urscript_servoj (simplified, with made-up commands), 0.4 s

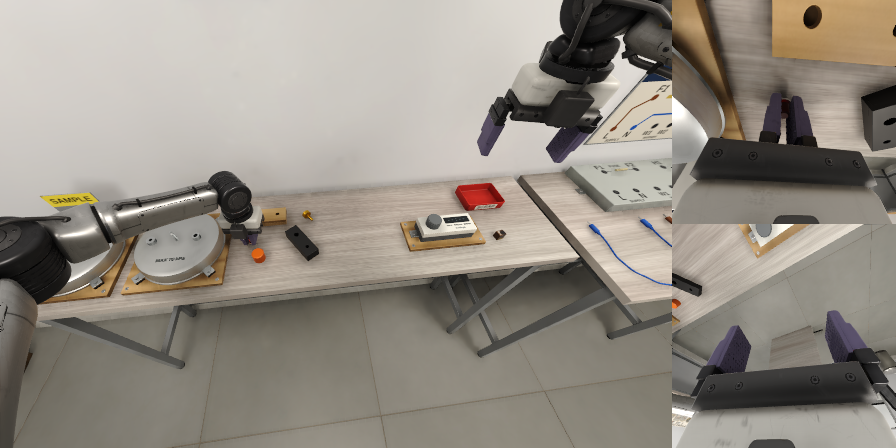R joints 123 28 -111 68 -61 97 -144, 609 -213 368, 0 0 -100, 0 -100 0, 94. L joints 90 45 -107 82 92 -73 47, 594 314 28, 0 0 -100, 17 -99 0, 11. Torso joints 298. Base. Camera 235 12 591, 62 10 -78, 16 -99 0
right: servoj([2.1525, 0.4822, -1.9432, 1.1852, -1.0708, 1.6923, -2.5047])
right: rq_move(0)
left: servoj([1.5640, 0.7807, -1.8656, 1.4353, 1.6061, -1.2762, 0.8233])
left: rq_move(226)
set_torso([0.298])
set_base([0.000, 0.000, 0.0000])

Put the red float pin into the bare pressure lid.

right: servoj([2.1536, 0.4819, -1.9425, 1.1859, -1.0694, 1.6934, -2.5034])
left: servoj([1.6459, 0.8470, -1.8751, 1.4826, 1.6424, -1.3321, 0.7927])
left: rq_move(235)
set_torso([0.297])
set_base([0.000, 0.000, 0.0003])
